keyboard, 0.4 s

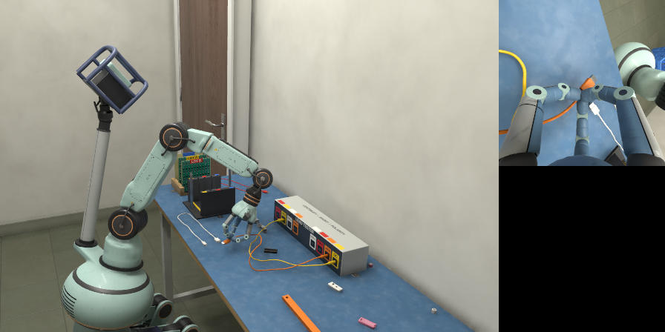R -50 825 1499, -45 86 -25, -81 -27 53, 0, tips 0 -9 132, 5 2 131, -7 5 133. Base. Camera 1669, 1 34 94, 100 -2 0

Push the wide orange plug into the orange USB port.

> r21 index -1 0 -1
